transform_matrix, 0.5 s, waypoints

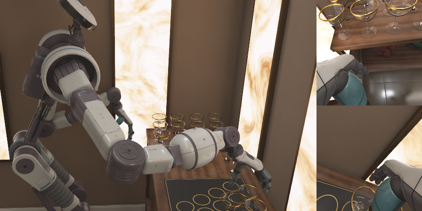R 726 -588 869, 1 0 -100, 88 -47 0, 118, tips 22 -11 153, 30 126 155, 5 128 155. L 365 209 747, -42 -26 -87, -89 -8 46, 119, tips 21 14 152, 30 -130 154, 6 -130 154. Base. Camera -86 -1654 1732, 32 87 -38, 94 -33 4
right matrix: 0.472 0.881 0.007 0.726 0.881 -0.472 0.002 -0.588 0.005 0.005 -1.000 0.869; gripper: 0.118; thumb: 0.022 -0.011 0.153; index: 0.030 0.126 0.155; middle: 0.005 0.128 0.155
left matrix: 0.189 -0.886 -0.424 0.365 -0.962 -0.079 -0.262 0.209 0.199 0.457 -0.867 0.747; gripper: 0.119; thumb: 0.021 0.014 0.152; index: 0.030 -0.130 0.154; middle: 0.006 -0.130 0.154
base: 0.000 0.000 0.000

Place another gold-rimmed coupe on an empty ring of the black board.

right matrix: 0.252 0.968 0.007 0.764 0.968 -0.252 0.002 -0.498 0.004 0.006 -1.000 0.916; gripper: 0.119; thumb: 0.022 -0.012 0.152; index: 0.030 0.128 0.154; middle: 0.005 0.128 0.154
left matrix: 0.189 -0.886 -0.424 0.365 -0.962 -0.079 -0.263 0.209 0.199 0.457 -0.867 0.747
